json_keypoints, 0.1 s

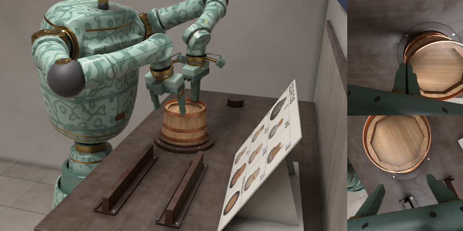R 424 -85 148, 1 31 -95, 100 0 1, 85. L 425 80 138, -2 7 -100, 0 -100 -7, 2. Base. Camera 1056 -1100 586, -48 80 -36, 85 52 2
{"right": {"points": [423.4, -121.5, 262.6, 371.8, -84.6, 148.1, 476.4, -84.8, 148.7]}, "left": {"points": [427.9, 71.4, 257.9, 425.3, 69.3, 137.4, 425.3, 90.8, 139.0]}, "base": [0.0, 0.0, 0.000]}

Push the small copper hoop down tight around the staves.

{"right": {"points": [423.5, -121.7, 262.5, 371.9, -84.8, 147.9, 476.5, -85.0, 148.5]}, "left": {"points": [429.0, 74.5, 253.5, 425.9, 70.1, 133.2, 425.9, 90.5, 134.2]}}
